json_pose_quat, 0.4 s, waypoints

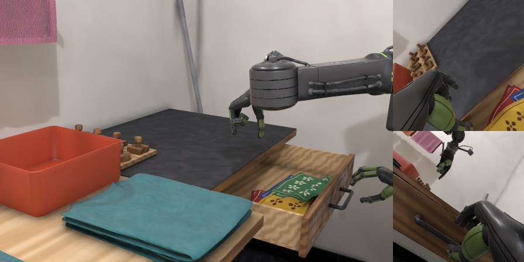R 172 -32 701, 81 12 -58, 57 8 82, 44, tips 15 17 125, 21 76 125, 4 76 125, -12 76 122, -28 79 109. L 460 158 870, -7 -1 -100, -99 8 7, 49, tips 15 -3 124, 15 -90 126, 6 -44 74, -10 -40 66, -22 -39 60. Base. Camera -85 1204 1201, 55 -79 -27, -82 -57 2
{"right": {"position": [0.172, -0.032, 0.701], "rotation": [0.300, 0.580, 0.672, 0.349], "gripper": 0.044, "thumb": [0.015, 0.017, 0.125], "index": [0.021, 0.076, 0.125], "middle": [0.004, 0.076, 0.125], "ring": [-0.012, 0.076, 0.122], "little": [-0.028, 0.079, 0.109]}, "left": {"position": [0.460, 0.158, 0.870], "rotation": [0.031, 0.677, -0.735, -0.020], "gripper": 0.049, "thumb": [0.015, -0.003, 0.124], "index": [0.015, -0.090, 0.126], "middle": [0.006, -0.044, 0.074], "ring": [-0.010, -0.040, 0.066], "little": [-0.022, -0.039, 0.060]}, "base": [0.000, 0.000, 0.000]}

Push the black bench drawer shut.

{"right": {"position": [0.172, -0.001, 0.689], "rotation": [0.298, 0.609, 0.662, 0.320], "gripper": 0.043, "little": [-0.028, 0.078, 0.109]}, "left": {"position": [0.460, 0.158, 0.871], "middle": [0.006, -0.043, 0.074], "little": [-0.021, -0.039, 0.060]}}
